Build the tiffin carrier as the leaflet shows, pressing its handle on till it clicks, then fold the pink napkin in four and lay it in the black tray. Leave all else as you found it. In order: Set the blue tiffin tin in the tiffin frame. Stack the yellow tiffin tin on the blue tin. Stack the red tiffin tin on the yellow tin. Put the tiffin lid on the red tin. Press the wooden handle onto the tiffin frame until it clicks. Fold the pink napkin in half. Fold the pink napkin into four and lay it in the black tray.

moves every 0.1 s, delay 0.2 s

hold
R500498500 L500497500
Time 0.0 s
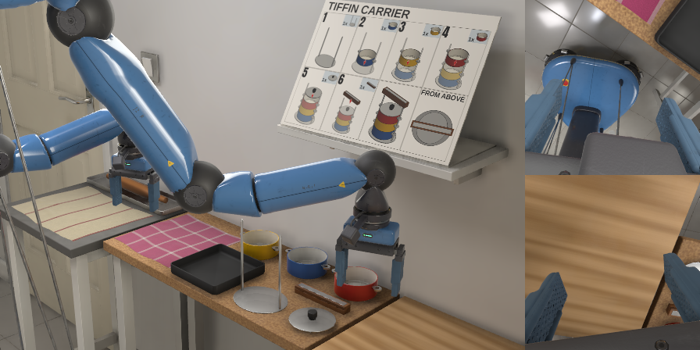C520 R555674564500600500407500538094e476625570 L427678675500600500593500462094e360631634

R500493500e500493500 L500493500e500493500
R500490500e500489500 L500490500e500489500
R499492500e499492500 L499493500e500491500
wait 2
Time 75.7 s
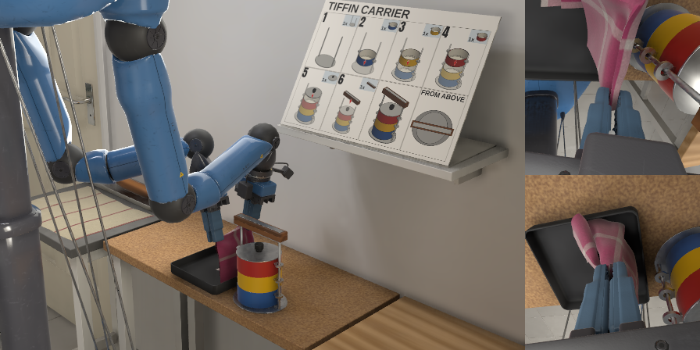C520 R497692676485599501568511427005e458648613 L478692657518596477568471432009e388648670

R498495500502500500500 L498495501501500500500
R496490502504500500500 L496490502503500500500
R491481506508500501500 L491481505506500501500
R484473510511500501500 L484473509509499502500
R476472513511500500500 L476472514511499502500
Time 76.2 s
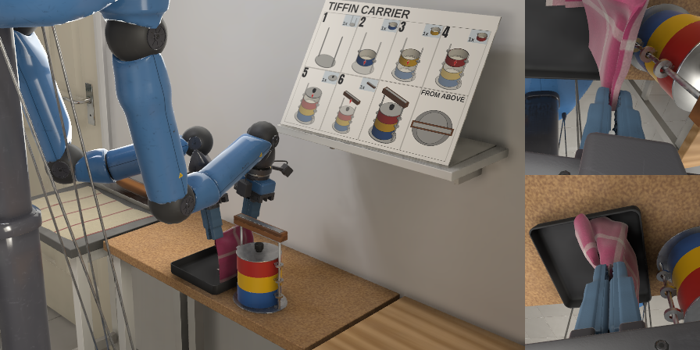C520 R496690677485599504568513428005e457649612 L477690658518596479568472432009e387648670

R469475517509500500500 L469475518511499501500
R465482520506500500500 L465481521509499501500
R462488522 L462488522507500501500
R461493523499500499500 L461494522505500500500
R462497523497500499500 L461498522504500500500
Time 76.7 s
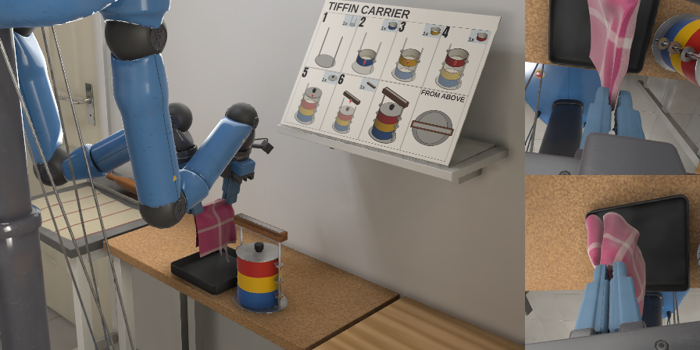C520 R484677684485597520568525431005e453650609 L465677665517598495569485429009e379650670

R462499522496500499500 L461500522504500501500
R461500521496500499500 L461500522504499501500
R461499521496499499500 L461500521503499501500
R461499521495499499500 L461500521502500502500
R461500521495500499500 L461500522502500502500
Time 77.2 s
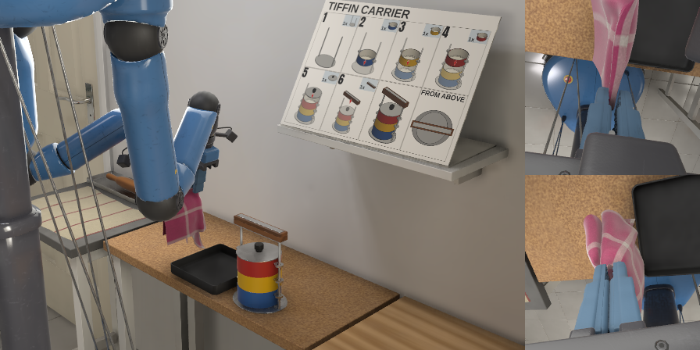C520 R462675696488598516568521430005e451648617 L443675677516599504569491428009e359650670

R462501522495500499500 L461501522
R462500522495500499500 L461501521502500502500
R461500521495500499500 L461501521
R461500521495499500500 L462501521502500502500
R462500521494499500500 L462501521502499502500
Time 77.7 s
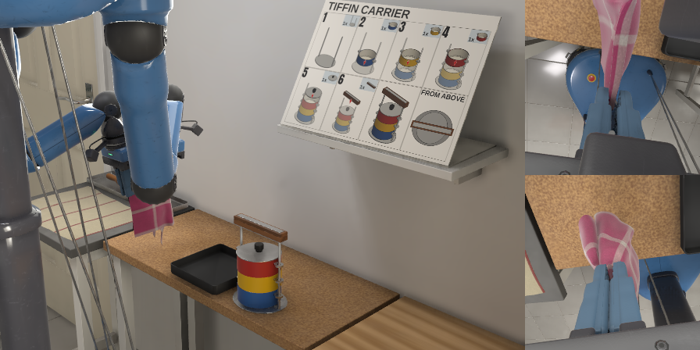C520 R438675710490599505569511429005e446644631 L419675690514599507570496428009e341646661

R464500519495500499500 L464501520501499502500
R468500517496500499500 L467501518501500502500
R477500513497500500500 L476501513501500502500
R486500508498500500500 L485501508
R494500503 L493500504
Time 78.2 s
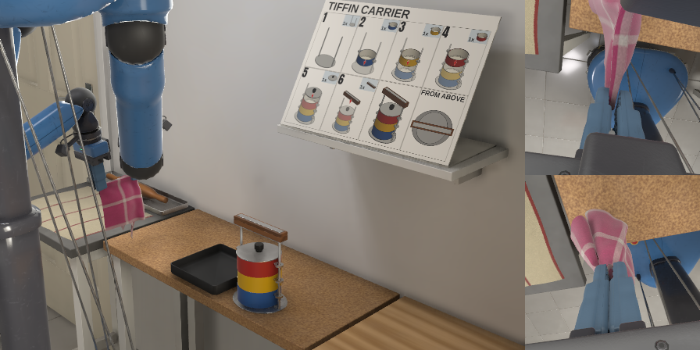C520 R418675720492600495570501429005e437635647 L398675701511599509570499429009e338641642

R499499501
hold
hold
hold
hold
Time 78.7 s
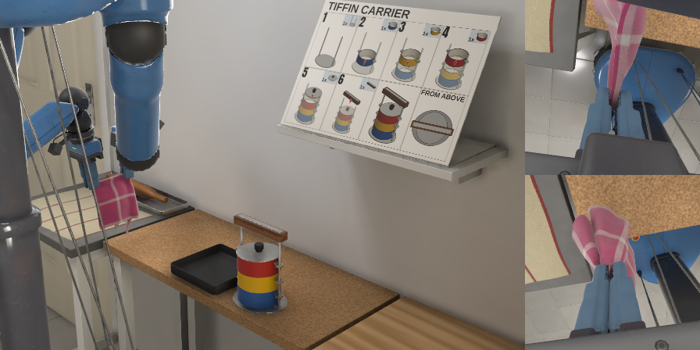C520 R414675723492599493570500429005e435633650 L394675704510599510570500429009e341641638

hold
hold
hold
R502507501 L502507501
R505514503 L505514503
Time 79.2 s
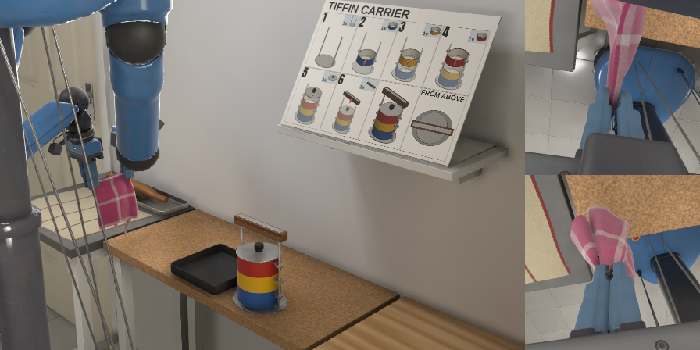C520 R414675723492599493570500429005e435633650 L394675704510599510570500429009e341641638

R512519507501500501500 L512519507501500501500
R519522511 L518522511502500502500
R524521514502500502500 L524521514502500502500
R527517516503500502500 L527517515502500501500
R529516513504500503500 L529516512503500502500
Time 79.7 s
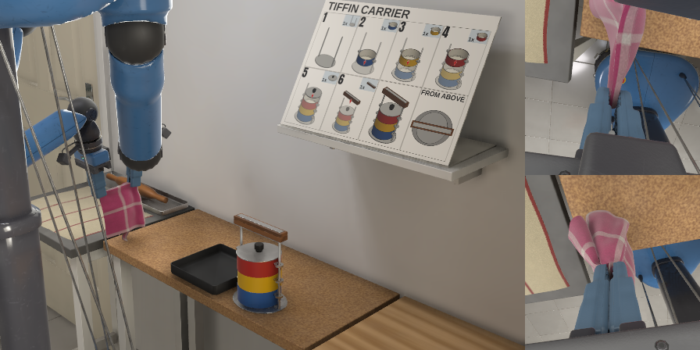C520 R419684725492599493570501429005e437633651 L399684707508599511570502429009e341643643

R528517509505500504500 L528517508504500504500
R526520502505501505500 L526519502505500504500
R525522497506501506500 L524521497506499504500
R522524492507501507500 L522523492507499505500
R520524489508501508500 L520524489507500505500
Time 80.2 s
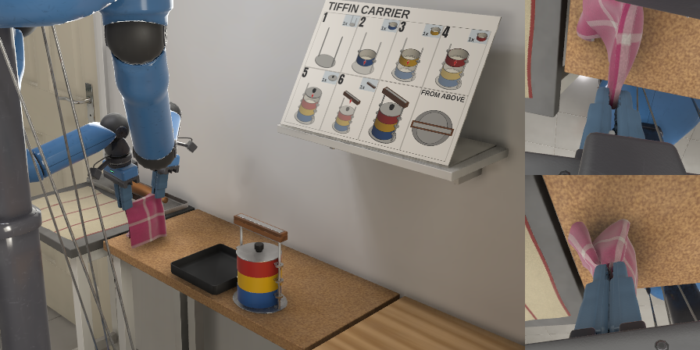C520 R434694731484599500569511429005e445633651 L415694712502598518570511430009e348648658

R519524487508500508500 L518524486507500505500
R518524485507500508500 L518524485507499505500
R517523485507501508500 L517524485506499505500
R518523485508501507500 L517523485506500505500
R519522485507501507500 L518521484506500504500
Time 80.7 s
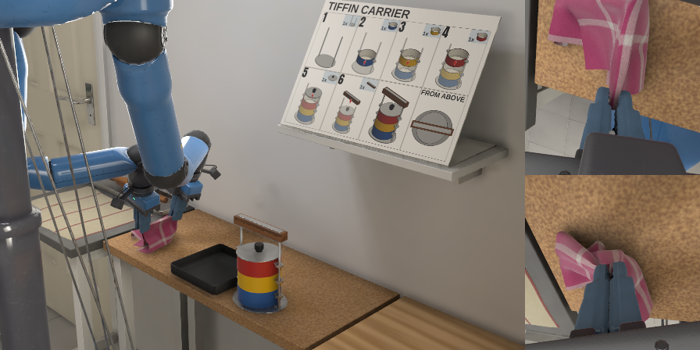C520 R445708725469594514565531431005e452641639 L426708706491595532569528434009e354650667

R518520485506500507500 L518519485505500503500
R514515488504500505500 L514515488503500502500
R509509493503500503517 L509509492501500501513
R504504496 L504504496500500500500
R501501499
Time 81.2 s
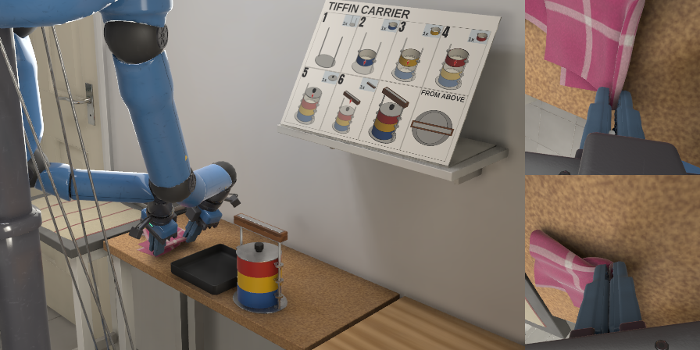C520 R454719718458588524560547435005e457644630 L435719699485590541567540437009e366651670

hold
hold
hold
hold
hold
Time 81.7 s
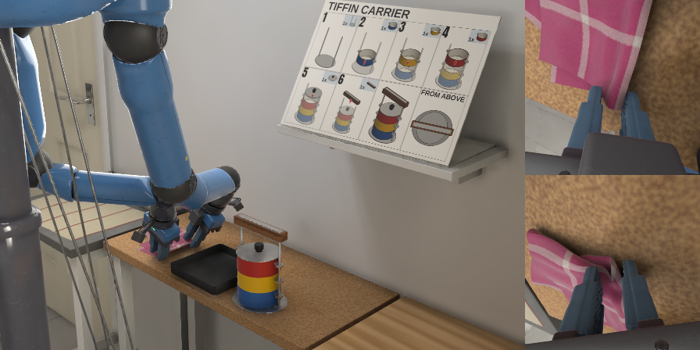C520 R456720716457586526559549436022e457644629 L436720697484590542567541438022e368651670

hold
hold
R502494497499501499524 L502494498498501499524
R505487495497503498500 L504487497496503498500
R509479492492508497500 L503478500492509498500
R512473490487513495500 L502472504488515498500
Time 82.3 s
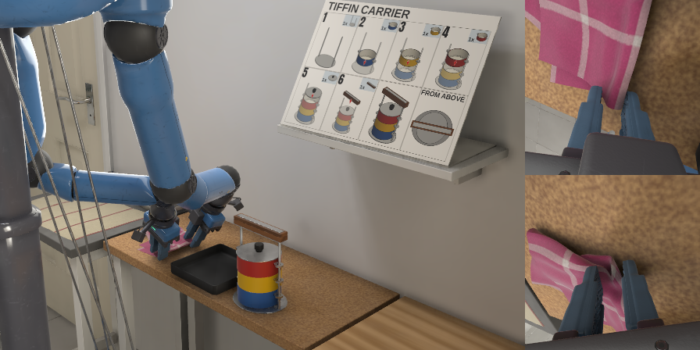C520 R456719716457587526559548435022e457645629 L437719697485590540567539437022e367651670

R512473491484519494500 L499473509486521497500
R511475492483524493500 L496476514485526497500
R510479494484526493500 L494480519487528498500
R508483497486528494500 L494483522490529498500
R504487499488529494500 L495487525492530499500
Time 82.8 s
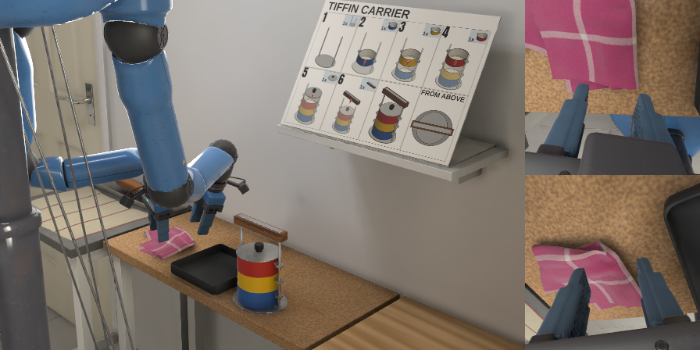C520 R462706711472595514539525412046e455645627 L437706700500598521543519412046e360650669

R501490500490529495500 L497490529494531500500
R498492502492530495500 L498493533496531500500
R496494503494531496500 L499494535498531501500
R494496504495531496500 L499496537499532502500
R493498504496530497500 L500498537500531502500
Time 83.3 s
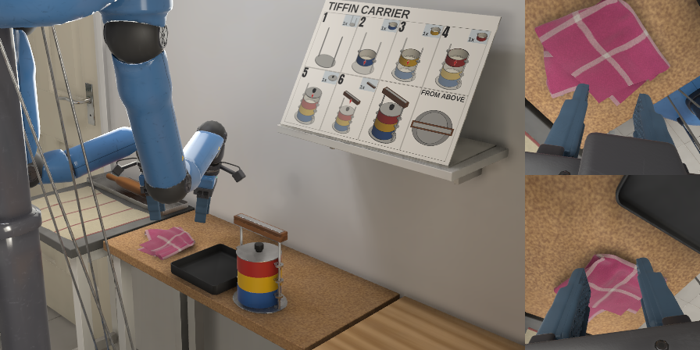C520 R464699711488599505486503401046e454644630 L435699716509600502487504401046e364651669

R493500505498528498500 L500499535500528502500
R493500505500525498500 L500499531500525502500
R494500503500518499500 L501500522500518501500
R496500502500510500500 L500500513500511501500
R499500501500505500500 L500499506501505501500
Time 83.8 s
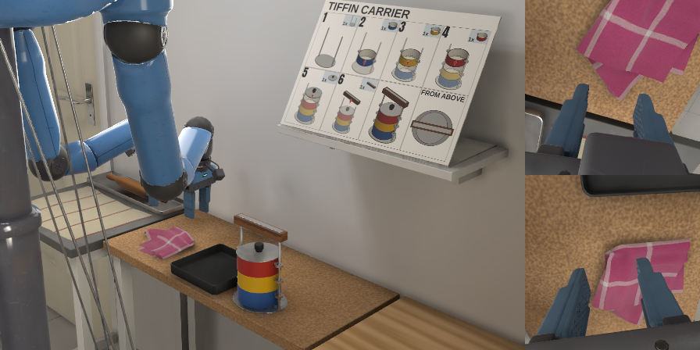C520 R460698713496600504436500423046e451644632 L434698735505600496436501423046e376649680

R500499500 L500499502
hold
hold
R503500496 L502502499500501500500
R508499490500499499500 L505506498500502500500
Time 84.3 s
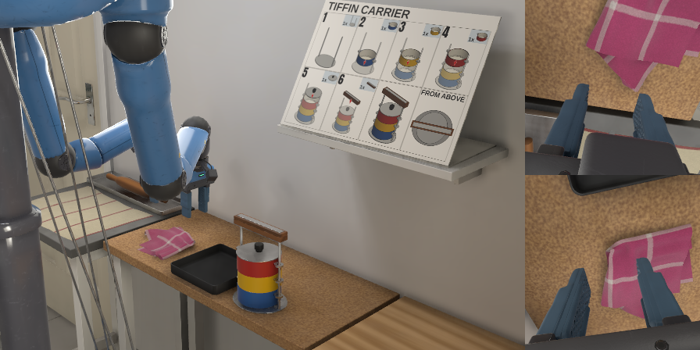C520 R460698714496600504428500430046e451644632 L434698739504600496429500430046e378649683

R516498481499499499500 L509511496501503501500
R523497473498500499500 L513516495502505501500
R528497467498500499500 L516522493502507501500
R530497464498500498500 L518527492502507501500
R528497466 L516531494501506501500
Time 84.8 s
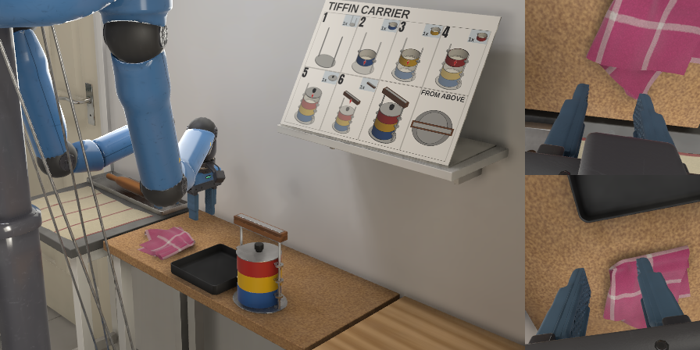C520 R466697706497600503429500430046e452646626 L438703738502600498425500434046e380649683

R523497472499500499500 L513532496501506501500
R515498482 L508527497
R507499492499500499500 L504518498501501500500
R503500498 L501512499
R501500499 L500508500
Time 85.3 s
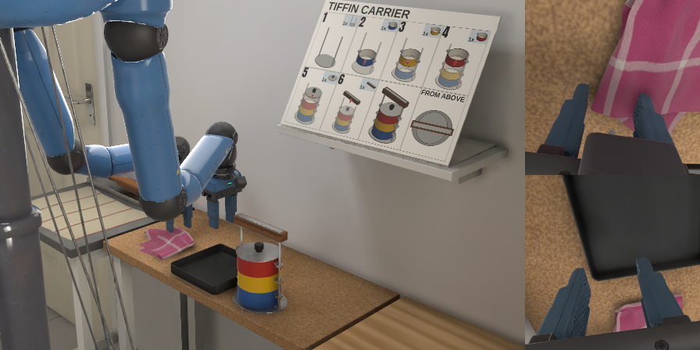C520 R480696690499600501429500430046e453649615 L446719735500600500418500442046e385647685

hold
L499503500
hold
hold
hold
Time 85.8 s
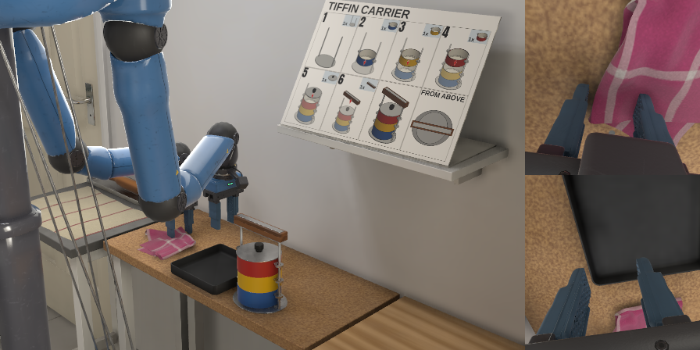C520 R481696689500600500429500430046e453649615 L446723734500600500418500443046e386647686

L499503500500500499460
L500503500500500499460
L500503500500500500460
hold
L500503501501500499490
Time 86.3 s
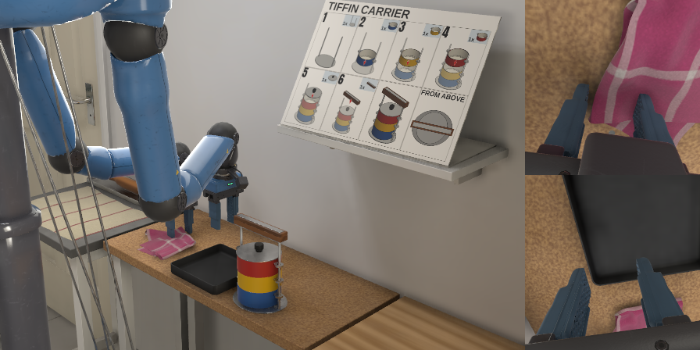C520 R481696689500600500429500430046e453649615 L447723734500600500418500443046e386647686

L501503501501500499491
L500502500500500500495
hold
hold
hold
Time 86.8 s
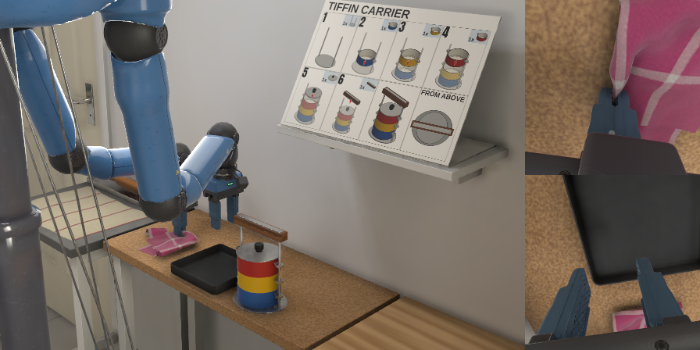C520 R481696689500600500429500430046e453649615 L447723735500600500418500443009e386647686

hold
hold
L500500500
L500495500
L500487499500500499500
